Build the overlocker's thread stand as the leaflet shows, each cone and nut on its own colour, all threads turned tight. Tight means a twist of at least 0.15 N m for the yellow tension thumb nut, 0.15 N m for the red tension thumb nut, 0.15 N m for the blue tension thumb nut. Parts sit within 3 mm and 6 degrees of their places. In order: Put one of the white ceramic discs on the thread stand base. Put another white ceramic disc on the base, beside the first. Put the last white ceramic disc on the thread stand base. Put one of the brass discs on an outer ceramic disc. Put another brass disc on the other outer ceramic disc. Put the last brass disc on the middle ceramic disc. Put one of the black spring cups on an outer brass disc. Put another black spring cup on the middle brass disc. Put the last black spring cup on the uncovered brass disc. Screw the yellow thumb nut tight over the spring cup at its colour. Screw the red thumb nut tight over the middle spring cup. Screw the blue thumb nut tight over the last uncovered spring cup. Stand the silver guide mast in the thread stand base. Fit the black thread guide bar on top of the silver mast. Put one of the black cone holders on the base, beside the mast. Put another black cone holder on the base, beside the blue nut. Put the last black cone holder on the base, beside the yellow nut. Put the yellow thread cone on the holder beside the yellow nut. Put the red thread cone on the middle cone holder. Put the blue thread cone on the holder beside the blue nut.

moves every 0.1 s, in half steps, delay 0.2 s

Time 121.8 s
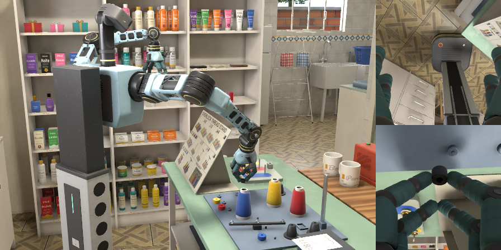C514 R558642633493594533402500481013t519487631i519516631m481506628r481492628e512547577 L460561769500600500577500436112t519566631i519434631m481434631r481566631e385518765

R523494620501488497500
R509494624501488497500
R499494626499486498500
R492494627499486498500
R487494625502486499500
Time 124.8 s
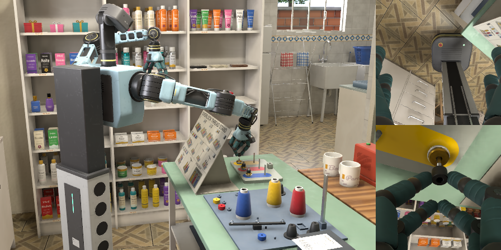C514 R562646722483594530413500451013t519487631i519516631m481506628r481492628e535571642 L460561769500600500577500436112t519566631i519434631m481434631r481566631e385518764

R496512498
R499512498
R499512498
R499510498
R497510499
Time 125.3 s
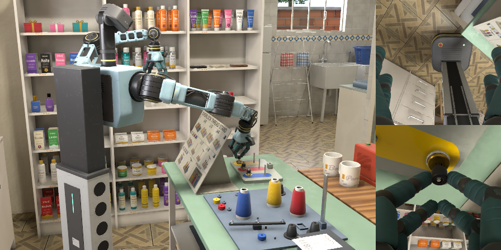C514 R562649722483594530413500451013t519487631i519516631m481506628r481492628e535573643 L460561769500600500577500436112t519566631i519434631m481434631r481566631e385518764

R497510499
R497508499
hold
hold
Rt500504498i500492497
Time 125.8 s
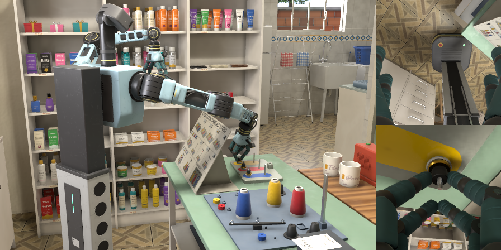C514 R563651722483594530413500451013t519487631i519516631m481506628r481492628e534574644 L460561769500600500577500436112t519566631i519434631m481434631r481566631e385518764

Rt500501500i500497499m500499500r500501500
Rt500499500i500501500m500501500r500499500
Rt500497500i500503500m500503500r500497500
Rt500495500i500505500m500505500r500494500
Rt500493500i500507500m500511501r500491501
Rt500495500i500503500m500511502r500491502
Ri500500501m500509502r500493502
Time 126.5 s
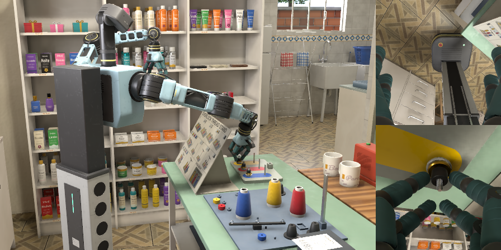C514 R562652722483594530413500451019t519484631i519519631m481509628r481490628e534574644 L460561769500600500577500436112t519566631i519434631m481434631r481566631e385518764

Ri500498500
Rm500503501r500497501
hold
hold
R496474498
R496448498t500495500i500506500m500506500r500494500
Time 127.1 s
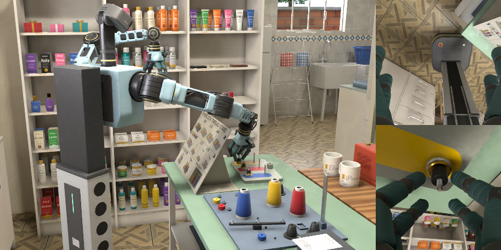C514 R562652722483594530413500451026t519479631i519521631m481520631r481480631e534574644 L460561769500600500577500436112t519566631i519434631m481434631r481566631e385518764

R499414498e513458483
R499388498i500505500
R497372499i500502500
R496368498
R497366499
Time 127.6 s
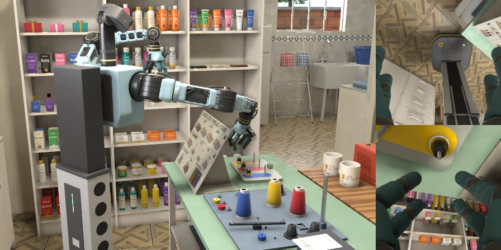C514 R562636722484594530413500451036t519474631i519526631m481526631r481474631e536568640 L460561769500600500577500436112t519566631i519434631m481434631r481566631e385518764

R495366496e505452493
R491366484500502500500e506448483
R485374467498508501500
R477390440496530500500
R469412414493552500500
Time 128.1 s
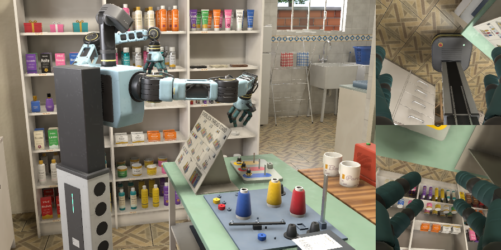C514 R562606721484594530412501452037t519474631i519527631m481526631r481474631e538557635 L460561770500600500577500436112t519566631i519434631m481434631r481566631e385518764

R462442395493570500500
R458468388491578501500
R458488388489582502500
R461496393489582504500
R463500399489582504500
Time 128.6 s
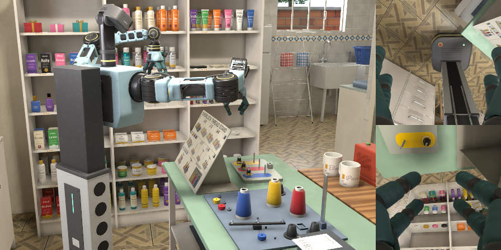C514 R555591700500595530400501497037t519474631i519527631m481526631r481474631e536551613 L460561769500600500577500436112t519566631i519434631m481434631r481566631e385518764

R465500403488582507500
R466498404488584507500
R465498407489584509500
R466498409492584509500
R469500410492582509500
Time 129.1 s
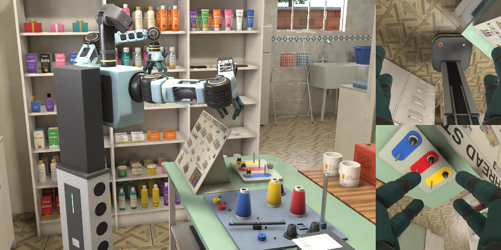C514 R547590677513598518419500558037t519474631i519527631m481526631r481474631e528553595 L460561769500600500577500436112t519566631i519434631m481434631r481566631e385518764

R468500408493582511500
R468500408493584511500
R467500406495584512500e448514449 Le501500502
R466500404497584511500e439520447
R466500402498584513500e429516444
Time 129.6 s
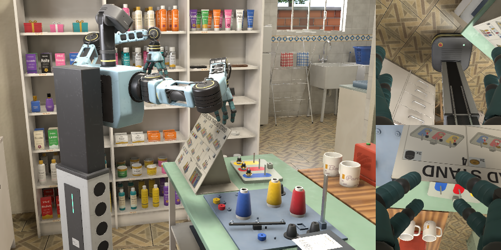C514 R540590656513599505471499596037t519474631i519527631m481526631r481474631e518554582 L460561769500600500577500436112t519566631i519434631m481434631r481566631e385518764

R464502398498584513500e416502442
R463504392501582513500e391482439
R460512387502582511500e366468444
R463532388503578510500e353468453
R465556395502572508500e359484468
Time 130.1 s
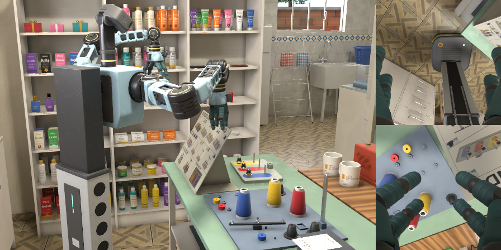C514 R533591636506600499529499596037t519474631i519527631m481526631r481474631e499556569 L461561769500600500577500436112t519566631i519434631m481434631r481566631e385519765

R473586421501550506500e394496485
R483608447500526504500e435476496
R488622472e475466501
R492626486e505476501
R495628496499500498500
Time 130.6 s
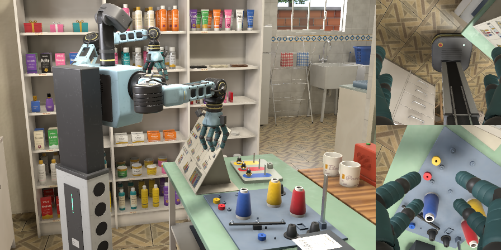C514 R526609614499600501570500571037t519474631i519527631m481526631r481474631e471551562 L460561769500600500577500436112t519566631i519434631m481434631r481566631e385518765

R497628499e557490506
R497628502e570494508
R496622500e568510509
R496600500
R497572499
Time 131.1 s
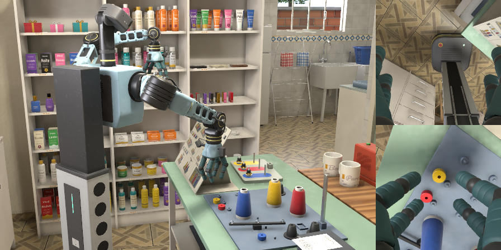C514 R526639613499600500571501571037t519474631i519527631m481526631r481474631e479548563 L460561769500600500577500436112t519566631i519434631m481434631r481566631e385518765

R498540501
hold
hold
hold
R497510502
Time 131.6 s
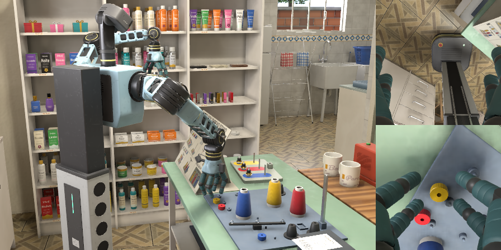C514 R526652613500600500571500571037t519474631i519527631m481526631r481474631e489551565 L460561769500600500577500436112t519566631i519434631m481434631r481566631e385518765

R497522502
R498528501
R499526498
R497520499
R497516499
hold
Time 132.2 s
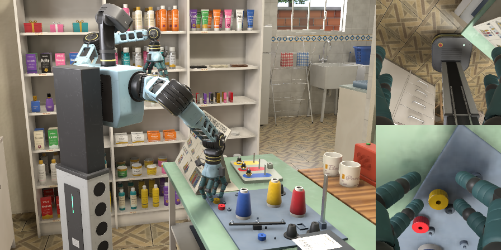C514 R526656614500600500570500571037t519474631i519527631m481526631r481474631e492552566 L461561769500600500577500436112t519566631i519434631m481434631r481566631e385518765

hold
R498500501
Rt500505500i500494500m500494500r500506500e496506498
Rt500512500i500488500m500488500r500512500
hold
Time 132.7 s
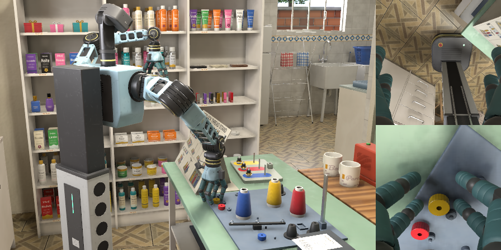C514 R526659614500600500570500571036t519474631i519526631m481526631r481474631e493553566 L460561769500600500577500436112t519566631i519434631m481434631r481566631e385518765

Rt500503499i500494498m500495499r500505499
Rt500502498i500493496m500491496r500509496
Ri500494497r500509496
Rt500502499
hold
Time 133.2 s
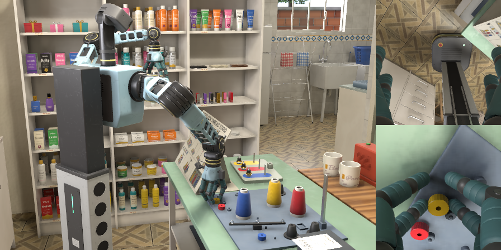C514 R526659614500600500570500571013t519484630i519514629m481519631r481481631e493553566 L460561769500600500577500436112t519566631i519434631m481434631r481566631e385518765

Ri500499500
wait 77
R497484499
R497466499
R497436499
R498410501e448472486
R498386501e434470485
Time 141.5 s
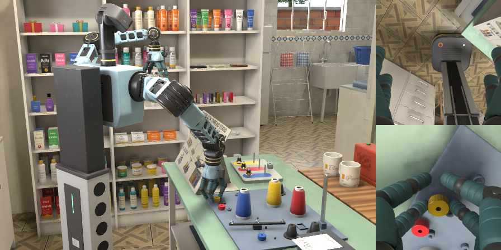C514 R526656614500600500570500571009t519485629i519510628m481519630r481481631e491552566 L461561769500600500577500436112t519566631i519434631m481434631r481566631e385518765

R501376502e433476488
R512372505
R528378509
R555396519
R581418532e568514509
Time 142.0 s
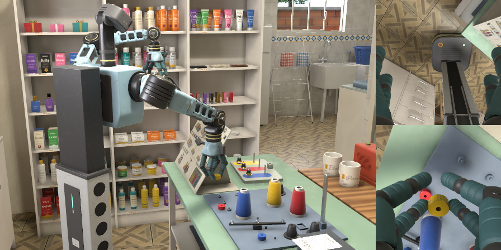C514 R527631614500600500571500571009t519485629i519510628m481519630r481481631e478546563 L460561769500600500577500436112t519566631i519434631m481434631r481566631e385518765

R599448547
R603472563500494500500
R591488586499470498500
R573492603501444497500
R552492613501422497500
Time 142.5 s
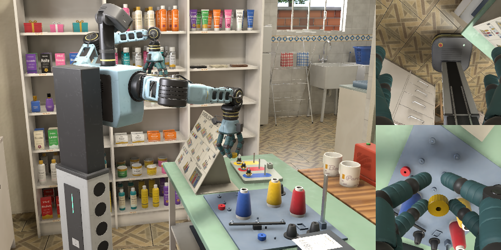C514 R544615622499600500570501572009t519485629i519510628m481519630r481481631e493548567 L461561769500600500577500436112t519566631i519434631m481434631r481566631e385518765

R537492612501412497500
R526492610501408497500
R521494604503406498500
R516494599502406499500
R511494595502408499500
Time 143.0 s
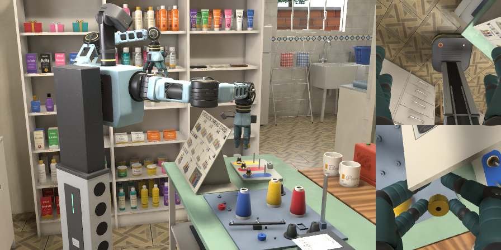C514 R558613646499600499520501598009t519485629i519510628m481519630r481481631e517551581 L460561769500600500577500436112t519566631i519434631m481434631r481566631e385518765

R508494594501408497500
R505494592501408497500
R505494592502408499500
R505494592502410499500e536508583
R506494594502410499500e531504586
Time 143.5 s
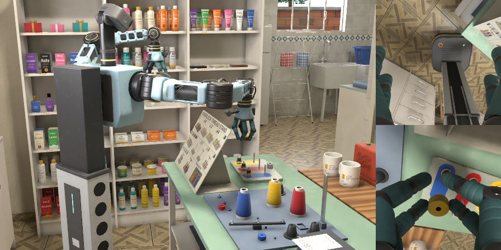C514 R561612668500600499448500586009t519485629i519510628m481519630r481481631e530555598 L461561769500600500577500436112t519566631i519434631m481434631r481566631e385518765

R505494596501408497500e526502589
R505496601501408497500
R505500605502408499500
R506518607502410499500
R506538607503416498500
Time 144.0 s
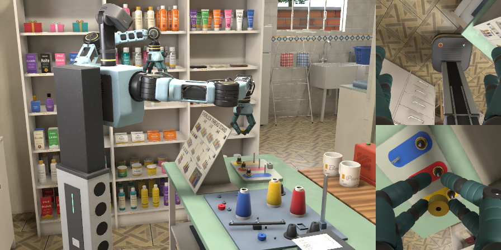C514 R563612687499600499407500536009t519485629i519510628m481519630r481481631e537557618 L461561769500600500577500436112t519566631i519434631m481434631r481566631e385518765

R505570589502436496500
R504596567502460496500
R501614538501482497500e485540555
R500618516e485540534
R499598503
